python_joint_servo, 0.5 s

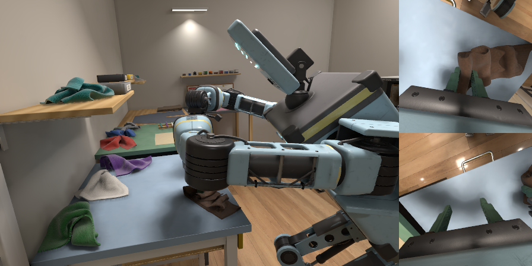R joints 142 41 -89 108 -77 96 -121, 500 -174 854, 1 -1 -100, -17 99 -1, 67. L joints 134 13 -92 96 98 -97 105, 485 26 780, -5 13 -99, -37 92 14, 26. Torso joints 219. Base. Camera 394 734 1162, 11 -96 -25, -99 -10 -5
right.servo_j([2.483, 0.708, -1.553, 1.893, -1.344, 1.684, -2.115])
right.gripper.move(0.067)
left.servo_j([2.343, 0.232, -1.606, 1.676, 1.705, -1.686, 1.828])
left.gripper.move(0.026)
torso.move(0.219)
base.move(0.000, 0.000, 0.000)

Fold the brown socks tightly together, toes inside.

right.servo_j([2.483, 0.707, -1.554, 1.891, -1.344, 1.684, -2.116])
left.servo_j([2.341, 0.251, -1.608, 1.702, 1.695, -1.678, 1.835])
left.gripper.move(0.008)
